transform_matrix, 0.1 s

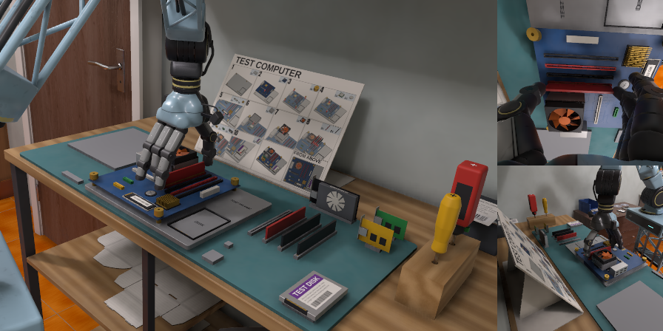R 583 283 76, 0 1 -100, -98 -22 0, 124, tips 0 -75 176, 30 94 176, 0 72 178, -30 97 176. Base. Camera 79 -598 514, 57 72 -39, 80 -59 8
matrix: 0.220 -0.976 0.002 0.583 -0.976 -0.220 0.010 0.283 -0.009 -0.005 -1.000 0.076; gripper: 0.124; thumb: 0.000 -0.075 0.176; index: 0.030 0.094 0.176; middle: 0.000 0.072 0.178; ring: -0.030 0.097 0.176
base: 0.000 0.000 0.000

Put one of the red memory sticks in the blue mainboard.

matrix: 0.219 -0.976 -0.001 0.583 -0.976 -0.219 0.009 0.283 -0.009 -0.001 -1.000 0.066; gripper: 0.109; thumb: 0.000 -0.041 0.177; middle: 0.000 0.019 0.175
